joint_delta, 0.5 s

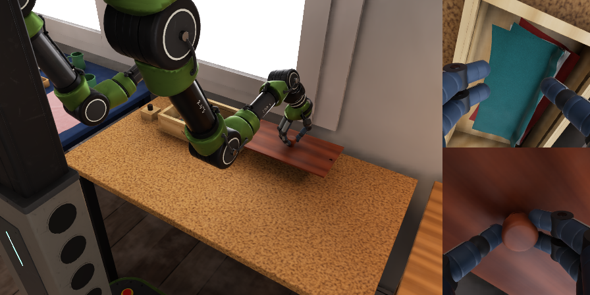R joints 2 21 80 -22 -70 -141, 644 -275 103, -2 5 -100, -78 62 5, 20, tips 0 -18 144, 12 19 146, -12 20 147. L joints -8 15 95 -15 -74 -156, 617 176 148, 0 -1 -100, 96 28 0, 45, tips 0 31 145, 12 -31 146, -12 -31 146. Torso joints 677. Base. Camera -377 -662 863, 67 44 -60, 55 -83 0

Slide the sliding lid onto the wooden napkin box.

R417503487458476582485t500528485i500475489m500473488 L600483489476519537493t500494500i500504500m500505500 B500500500
